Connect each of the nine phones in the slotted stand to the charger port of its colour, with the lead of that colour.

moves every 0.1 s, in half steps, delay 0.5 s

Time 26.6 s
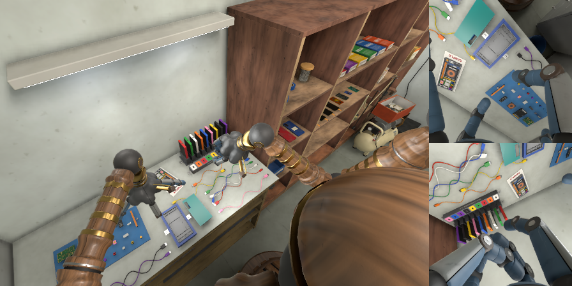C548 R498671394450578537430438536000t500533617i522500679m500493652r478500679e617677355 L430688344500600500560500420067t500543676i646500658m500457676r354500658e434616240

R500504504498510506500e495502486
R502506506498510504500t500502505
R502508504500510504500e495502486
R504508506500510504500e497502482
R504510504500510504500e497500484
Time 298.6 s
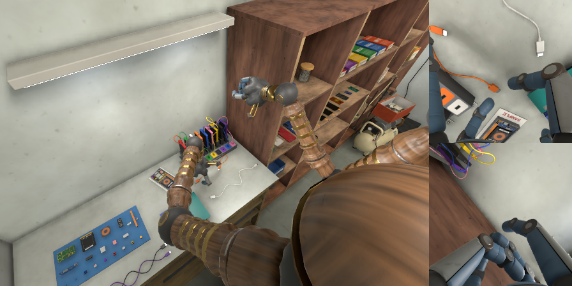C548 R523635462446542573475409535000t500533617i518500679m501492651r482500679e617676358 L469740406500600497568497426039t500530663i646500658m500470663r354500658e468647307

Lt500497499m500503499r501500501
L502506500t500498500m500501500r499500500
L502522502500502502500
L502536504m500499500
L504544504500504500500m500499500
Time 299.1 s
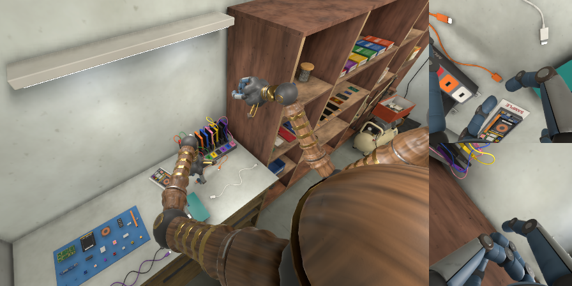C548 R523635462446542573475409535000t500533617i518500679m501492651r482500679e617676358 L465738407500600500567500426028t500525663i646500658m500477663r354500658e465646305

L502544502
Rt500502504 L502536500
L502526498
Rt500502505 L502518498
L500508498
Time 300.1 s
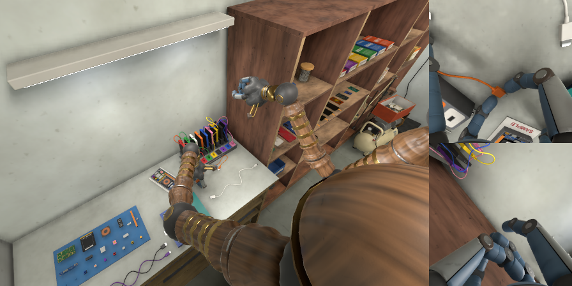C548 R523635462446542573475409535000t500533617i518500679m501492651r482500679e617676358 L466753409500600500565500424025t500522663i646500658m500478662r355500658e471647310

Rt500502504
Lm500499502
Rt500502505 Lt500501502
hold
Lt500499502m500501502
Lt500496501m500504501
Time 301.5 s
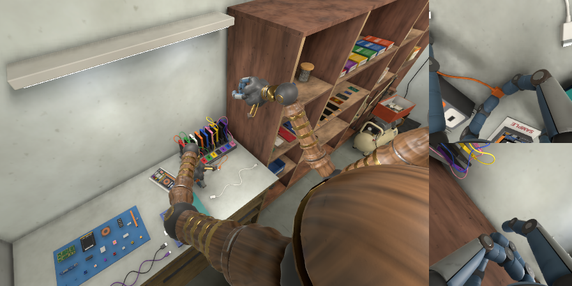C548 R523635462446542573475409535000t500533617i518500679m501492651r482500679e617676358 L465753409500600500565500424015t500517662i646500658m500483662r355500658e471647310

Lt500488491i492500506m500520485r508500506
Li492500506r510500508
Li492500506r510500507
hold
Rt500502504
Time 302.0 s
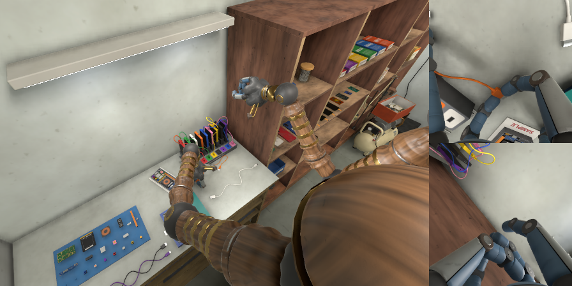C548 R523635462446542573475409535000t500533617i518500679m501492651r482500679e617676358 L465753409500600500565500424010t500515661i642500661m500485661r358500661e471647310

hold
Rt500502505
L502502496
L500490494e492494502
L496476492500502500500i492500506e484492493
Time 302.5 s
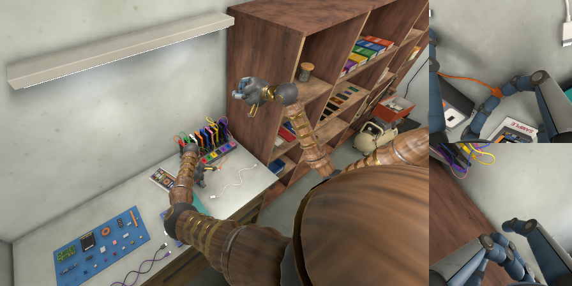C548 R523635462446542573475409534000t500533617i518500679m501492651r482500679e617676358 L465753409499600500565500424010t500515661i640500663m500485661r362500665e471647310

L492454490i492500505r508500505e479492485
L494430490502502498500i492500505r508500505e473488481
L500414490502506498500i492500505r508500505e469484481
Rt500502504 L510404492500508496500i492500505r507500504
L518398495500510496500i492500504
Rt500502505 L520394499502512494500
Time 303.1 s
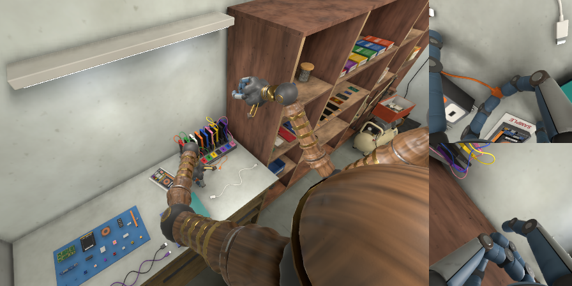C548 R523636463446542573475409535000t500533617i518500679m501492651r482500679e617676358 L465749408499600500565500424010t500515661i633500668m500485661r369500669e469647309

L522394499502512494500r502500501e470472501
L522392497500512494500i496500501r502500501e470466507
L522392497500512496500e475466511
L522392499500510494500e477468513
L520394499502510494500e477466515
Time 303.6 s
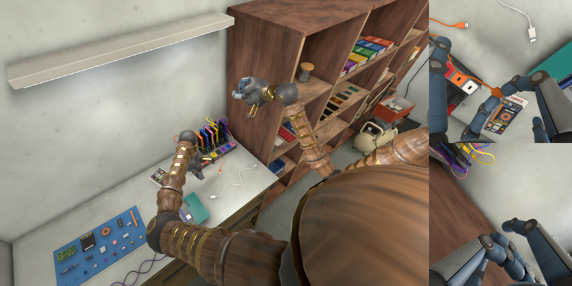C548 R523635462446542573475409534000t500533617i518500679m501492651r482500679e617676358 L466724406502600502559501419010t500515661i621500675m500485661r379500675e461644301

R502502496 L518400499502510494500e479466517
R501516484500498500500t500502504 L514416499500508496500
R499536470500496498500 L512432499
R500556454500494498500t500502505 L506446498
R499574440500490500500 L504456498
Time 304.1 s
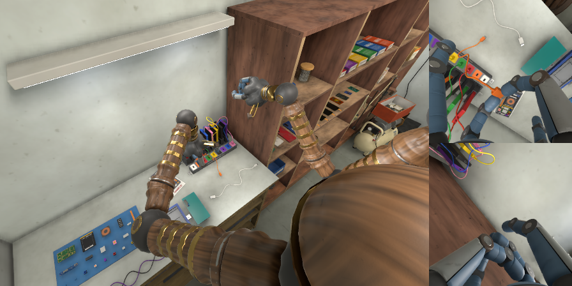C548 R523635462446542573475409534000t500533617i518500679m501492651r482500679e617676358 L472695406506600504551501414010t500515661i616500677m500485661r381500676e454637300

R497582434500490500500 L504466498500502500500e487474511
R499584434498490498500 L502474498e484468509
R497584434498490498500 L500480498e484470507
R497584436498490500500 L502482500e486474507
R497584436498490500500 L502480500e492480508
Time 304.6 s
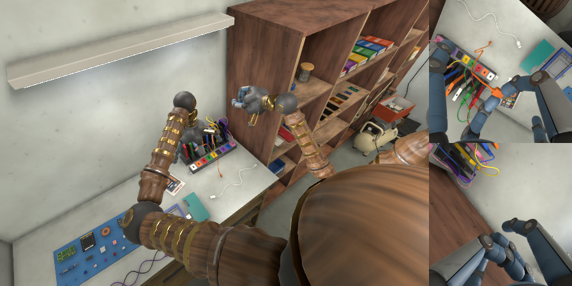C548 R523645455444543571473410534000t500533617i518500679m501492651r482500679e620679349 L474676406508600505547500412010t500515661i616500677m500485661r381500676e449630303

R499584436500490498500t500502504 L502480498500500498500e496486506
R499582436500490498500 L502482498e494484506
R499580436498490500500t500502505e536492454 L502482498e488476505
R497580438498490500500e540492466 L502480500e486472507
R495582438498490498500e533488467 L502478500e488472507
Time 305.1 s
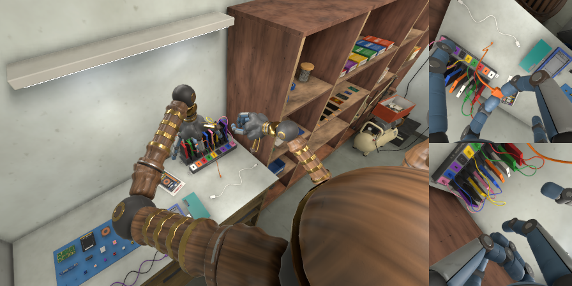C548 R521669437438545564469411532000t500533617i518500679m501492651r482500679e628680322 L474670406508600505546500411010t500515661i616500677m500485661r381500676e445623304

R485578439498492498500e521490475 L504470500e490472508
R471570441e518496495 L502458498e484460509
R453564442500498500500 L502446498e478442509
R438556445500498500500e487506513 L502438498e481444511
R444544457t500502504e485508523 L502446498e485450511
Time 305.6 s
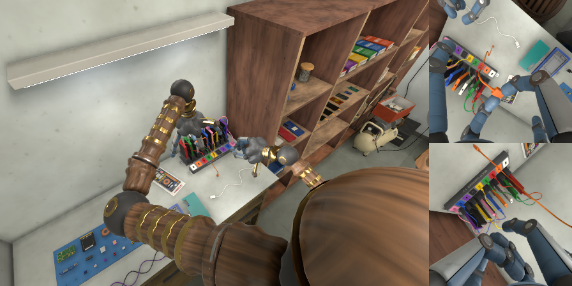C548 R520692419433546558465411530000t500533616i518500679m501492651r482500679e638677305 L474665406509599505546500411010t500515661i616500677m500485661r381500676e442618305

R459530468e487508519 L502460500e486448507
R481514483t500502505 L502476500e490462506
R496504494 L504490498
hold
hold
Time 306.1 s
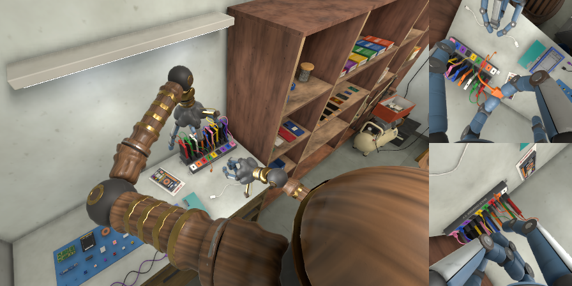C548 R508710403431547555463412529000t500533617i518500679m501492651r483500679e641675302 L474652406509599505546500411010t500515661i616500677m500485661r381500676e437606306

hold
hold
R504498500
Rt500502504 L504498500
R504498498
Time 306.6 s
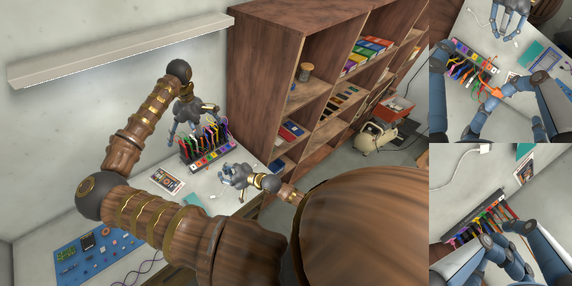C548 R504713400431547555463412529000t500533616i518500679m501492651r483500679e639676303 L474648406509599505546500411010t500515661i616500677m500485661r381500676e435598306

Rt500502505
hold
hold
hold
hold
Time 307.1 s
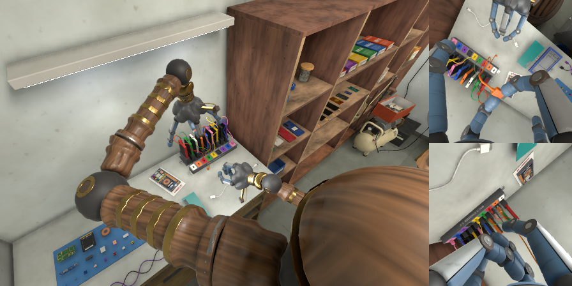C548 R504713400431547555463412529000t500533617i518500679m501492651r483500679e639676303 L474648406509599505546500411010t500515661i616500677m500485661r381500676e435599306

hold
hold
Rt500502504
hold
Rt500502505
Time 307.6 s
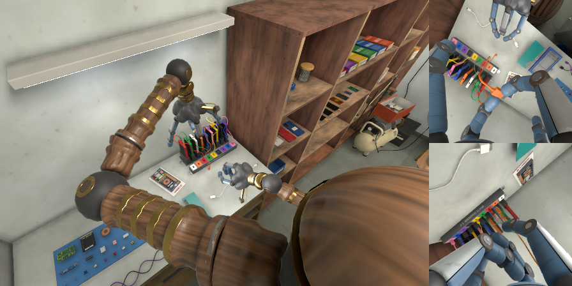C548 R504713400431547555463412529000t500533617i518500679m501492651r483500679e639676303 L474648406509599505546500411010t500515661i616500677m500485661r381500676e435599307

hold
hold
hold
R494510510502496506500
R485522523503492512500
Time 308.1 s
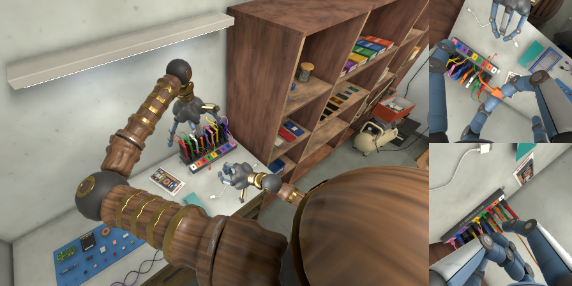C548 R504713400431547555463412529000t500533617i518500679m501492651r483500679e639676303 L474648406509599505546500411010t500515661i616500677m500485661r381500676e435599307

R474532535503490518500
R466536543503490520500t500502504
R466532541503492516500
R467522533502494510500t500502505
R469516523 L504498498
R471512517
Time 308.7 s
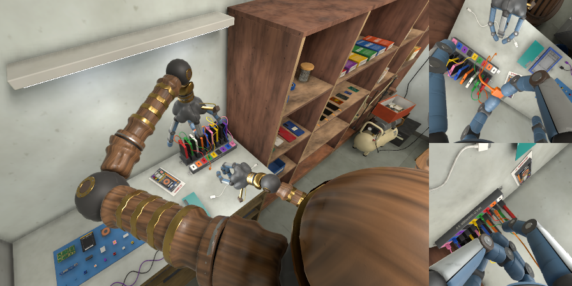C548 R501716403426542553467409526000t500533617i518500679m501492651r483500679e639677307 L474648406509599505546500411010t500515661i616500677m500485661r381500676e435599307

R477508513
R484506509
R494504506
hold
Rt500502504
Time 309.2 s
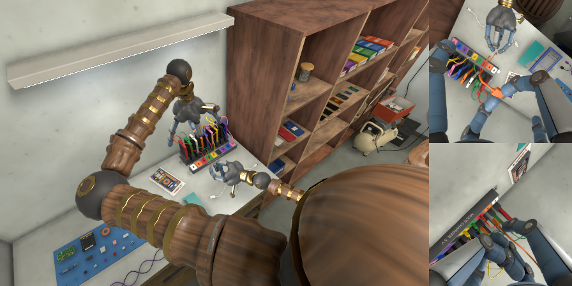C548 R491724413420533550476406523000t500533616i518500679m501492651r483500679e634680321 L474648407509599505546500411010t500515661i616500677m500485661r381500676e435599307

hold
Rt500502505
hold
Ri481500490r519500490
hold
Ri482500491r518500491
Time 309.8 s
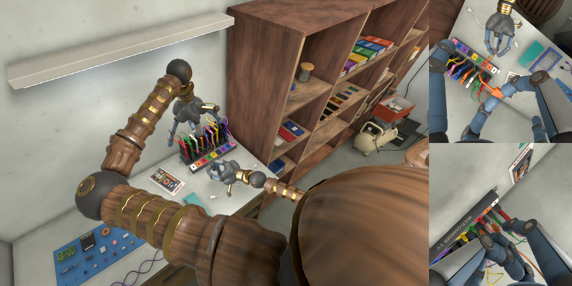C548 R487725415420533550476406523000t500533617i518500679m501492651r483500679e631680325 L474648407509599505546500411010t500515661i616500677m500485661r381500676e435599307

Ri482500490r519500489
Ri482500488r519500487
Rt500502504i482500488
hold
Rt500502505r519500487
hold
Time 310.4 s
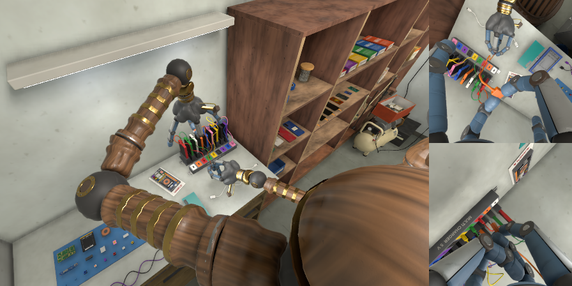C548 R487725415420533550475406523000t500533617i509500676m501492651r491500676e631680325 L474648407509599505546500411010t500515661i616500677m500485661r381500676e435599307

hold
R500494502500502500500 L498498496502498498500
R500488506500504498500 L492496496506494494500
R498482510500506496500 L484496493512492491500
R495476514498508496500 L478496489515490487500
R493470518498512494500 L471498487519486481500
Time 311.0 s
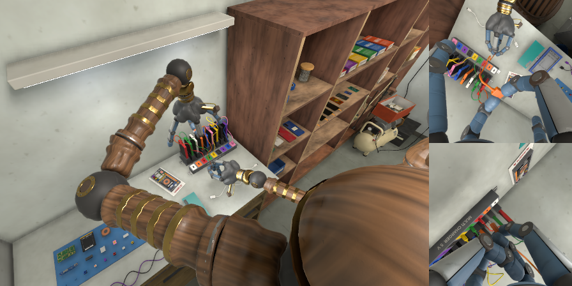C548 R487725415420533550475406523000t500533617i509500676m501492651r491500676e631680325 L474648407509599505546500411010t500515661i616500677m500485661r381500676e435599307

R493466522498514492500 L467496486523484479500
R493464524498514492500 L465496484525484477500
R493464524498514494500 L467494486525484477500e505554426
R493462524500514494500 L469498487523484479500
R493462528500514494500 L468502489523482479500
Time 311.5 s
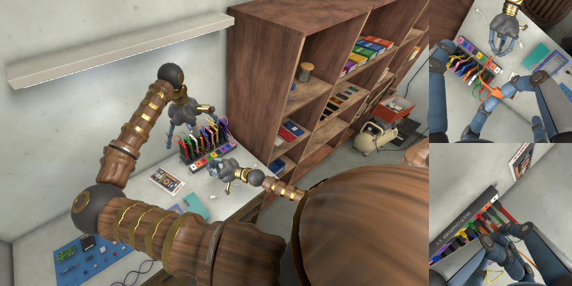C548 R486722417423535553474407525000t500533617i509500676m501492651r491500676e629680325 L471647406515598513551503414010t500515661i616500677m500485661r381500676e433603299

R491462530498512494500 L472512489523482477500
R490458536498510494500 L478524489525484477500
R486456541498508496500 L484538491525484479500
R486454547498508496500 L488550491523482479500
R486452551498506498500 L492560494523482477500e574586453
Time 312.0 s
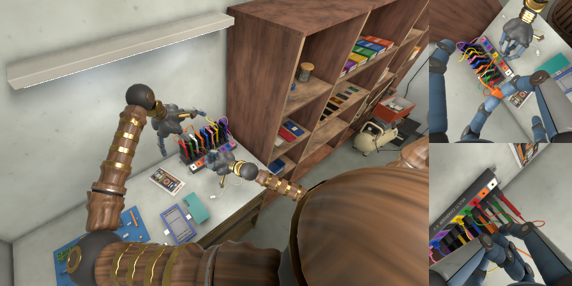C548 R484713424433541562472409530000t500533616i509500676m501492651r491500676e624680331 L461646403531587538565509425010t500515661i616500677m500485661r381500676e434619278

R484452553500506498500 L496566494525484477500e582584460
R481462557500504498500 L496566496523484479500
R479476563500502498500 L496564502521484481500
R477496569500502498500 L496560508519484483500
R475512573 L495556514519486483500
